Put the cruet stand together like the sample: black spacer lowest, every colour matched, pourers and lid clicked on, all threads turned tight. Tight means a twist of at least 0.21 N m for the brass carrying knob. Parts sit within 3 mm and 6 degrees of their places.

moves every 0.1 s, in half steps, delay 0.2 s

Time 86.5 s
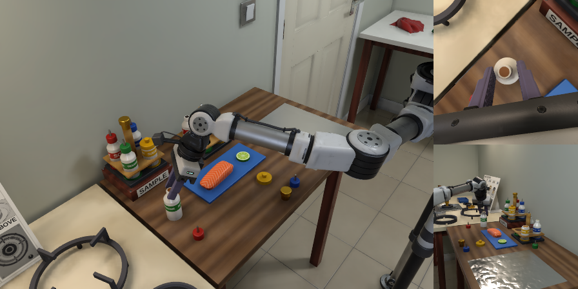C538 R460661407453587488475501597025e574624394

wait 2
R500500498500500500490
R500498498
R500488500
R500472500
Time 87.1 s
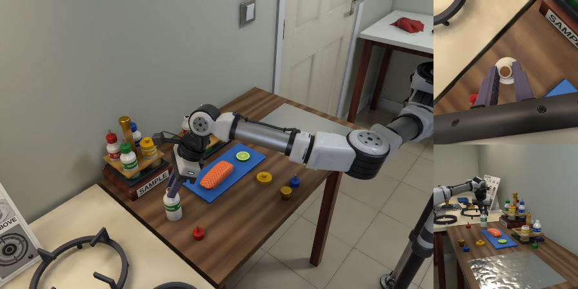C538 R460661407453587488476500597021e574624394

R500446502e498468508
R500426504500502502500e499460510
R503424516500506502500e499462510
R510436533500512500500e498470508
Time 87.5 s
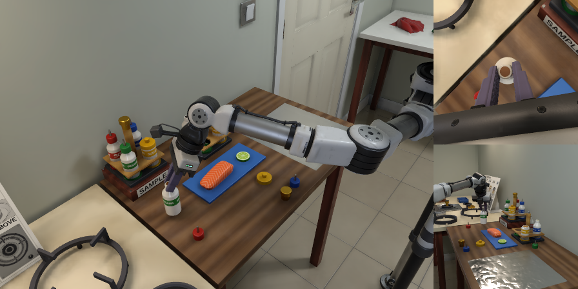C538 R460653407453587488476500597021e574621395

R518456565500518500500e502482502
R525476589500522500500e504492498
R526490601500522500500e502494500
R528500603500522500500e498498502
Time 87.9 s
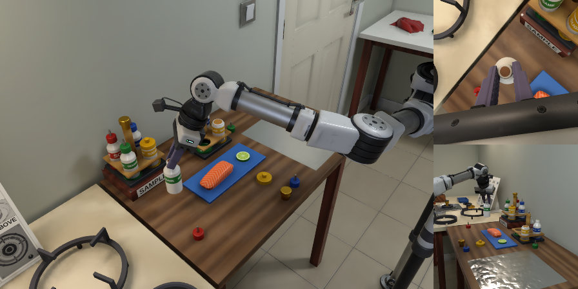C538 R463641417452587493486500599021e574615396

R530506604502524500500e494504504
R530506604502524498500e494504508
R530504604500524498500e489502515
R530504604500524500500e487502517
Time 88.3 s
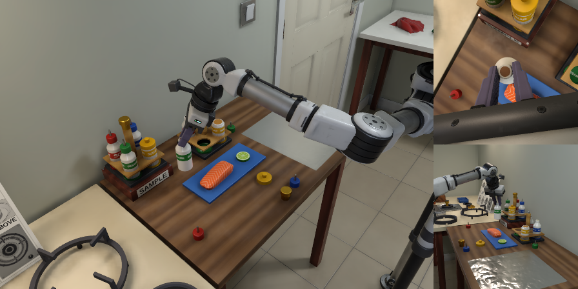C538 R469641439451587501503500600020e574615397

R528506601500522500500e487502519
R528508599500522500500e483504523
R525512591500520500500e483506523
R523516579502518500500e483510521
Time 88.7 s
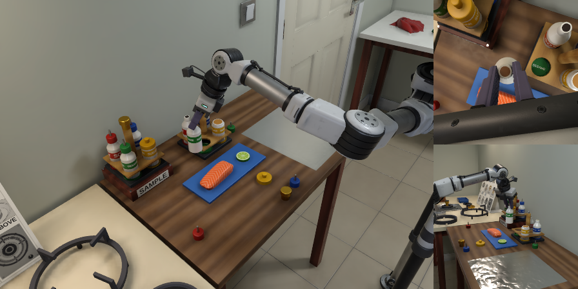C538 R475643461452587509520501598020e571615400

R517516553502512500500e489510513
R510516529500506500500e494508506
R505510510
R502504504500502500500
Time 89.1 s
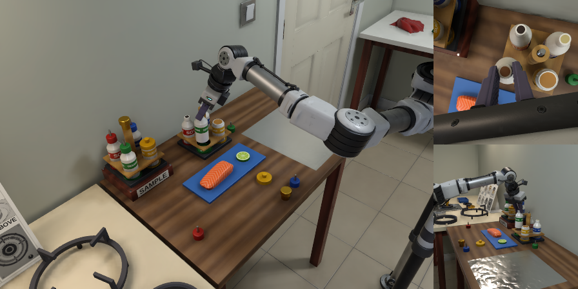C538 R479646475454587515530500595020e568617404

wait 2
R500498498
hold
R500498498
R500498498
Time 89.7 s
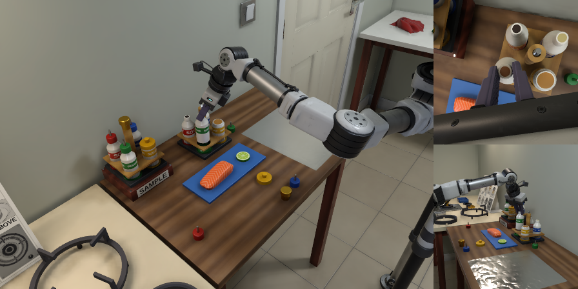C538 R480647476454587515531500595020e568618405

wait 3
R500500498
R500506498
R500510498502500498500
R502510498
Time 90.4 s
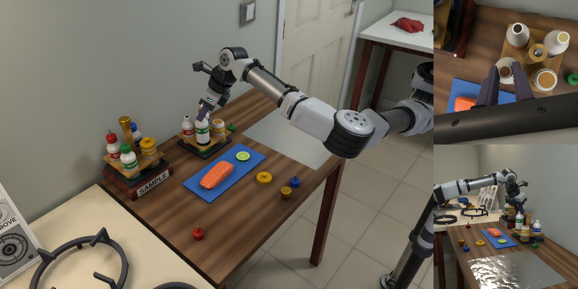C538 R479647475454587515531500595020e568618404

R502508498
R500510500
R500510500
R500510500
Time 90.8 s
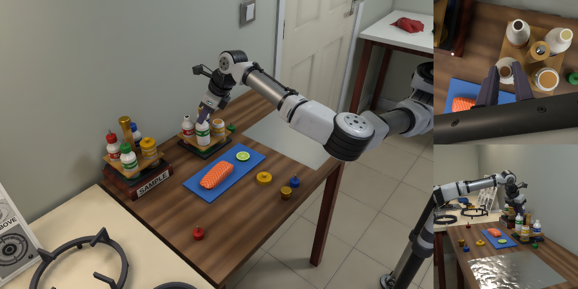C538 R480650475455588516531499595020e568619404

R502510500
R502510500
R500510500
R500510500
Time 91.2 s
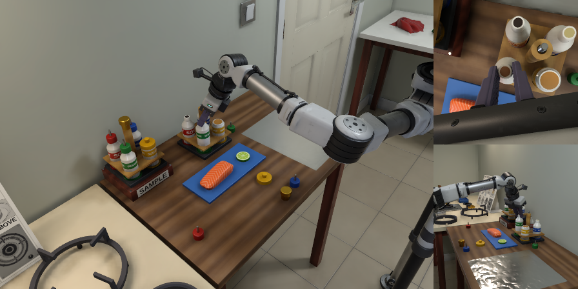C538 R480652475455588516531499595020e568620404

R500510500
R502510500
R502510500
R500510500
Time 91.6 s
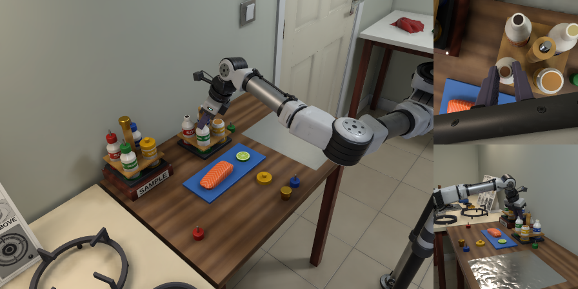C538 R480654475455588516531499595020e568622403

R500508500500500500511
hold
hold
R500500500
